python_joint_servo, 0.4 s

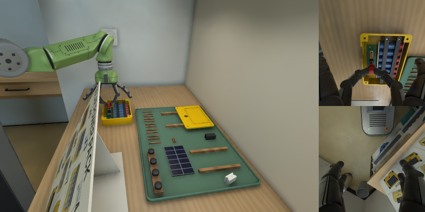R joints -20 -43 89 73 105 165 34, 377 -91 1006, 0 0 -100, 0 100 0, 126, tips 18 -74 147, 18 74 147, -18 74 147, -18 -74 147. L joints 84 -41 68 72 138 127 -77, 124 491 863, 5 -5 -100, 62 79 -1, 126, tips 18 99 131, 18 -104 128, -18 -13 145, -18 11 144. Torso joints 774. Base. Camera 726 86 1237, -53 69 -49, 78 63 5
right.servo_j([-0.344, -0.757, 1.547, 1.274, 1.829, 2.880, 0.602])
right.gripper.move(0.126)
right.move_thumb(0.018, -0.074, 0.147)
right.move_index(0.018, 0.074, 0.147)
right.move_middle(-0.018, 0.074, 0.147)
right.move_ring(-0.018, -0.074, 0.147)
left.servo_j([1.474, -0.710, 1.188, 1.256, 2.411, 2.220, -1.345])
left.gripper.move(0.126)
left.move_thumb(0.018, 0.099, 0.131)
left.move_index(0.018, -0.104, 0.128)
left.move_middle(-0.018, -0.013, 0.145)
left.move_ring(-0.018, 0.011, 0.144)
torso.move(0.774)
base.move(0.000, 0.000, 0.000)

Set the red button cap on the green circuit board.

left.servo_j([1.501, -0.680, 1.155, 1.229, 2.452, 2.199, -1.356])
left.move_thumb(0.018, 0.100, 0.130)
left.move_middle(-0.018, 0.005, 0.137)
left.move_ring(-0.018, -0.007, 0.135)
